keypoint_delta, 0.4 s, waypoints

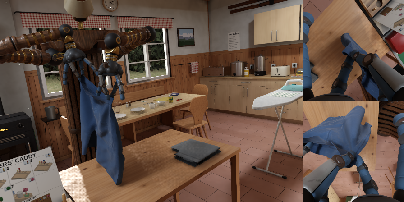R -436 84 1325, 16 99 -2, 23 -1 97, 0, tips 0 -6 181, 116 0 177, 1 12 183, -116 0 177. L -234 175 1102, -16 97 -19, -71 -24 -66, 0, tips 0 4 180, 116 0 177, -2 -12 184, -116 0 177. Base. Camera 1481, -2 20 98, 100 10 0

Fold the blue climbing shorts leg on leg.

R473514479493501492503500498t500538472i500500500m499447454r500500500 L466490474511496480513497478t500466473i500500500m502557453r500500500 B500500500
